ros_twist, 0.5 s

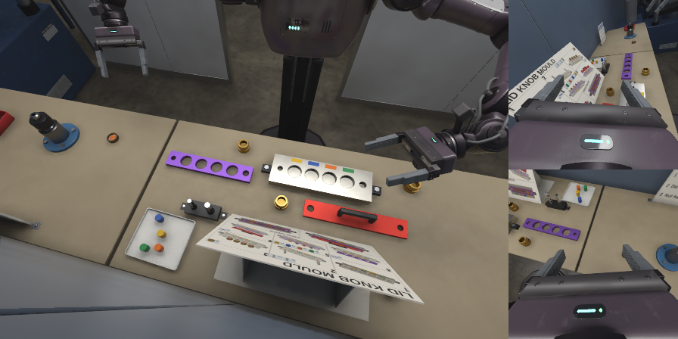R 283 -534 243, 71 16 -69, 25 -97 4, 110. L 511 189 272, 31 -93 -21, -91 -22 -36, 110. Base. Camera 825 -18 767, -45 -12 -88, -17 98 -4

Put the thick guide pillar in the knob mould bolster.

right_twist: {linear: {x: 0.072, y: 0.069, z: -0.025}, angular: {x: -0.01, y: 0.09, z: -0.06}}
right_gripper: {position: 0.070}
left_twist: {linear: {x: -0.007, y: 0.043, z: -0.019}, angular: {x: 0.10, y: 0.08, z: 0.28}}
left_gripper: {position: 0.110}
cmd_vel: {linear: {x: 0.000, y: 0.001}, angular: {z: 0.000}}
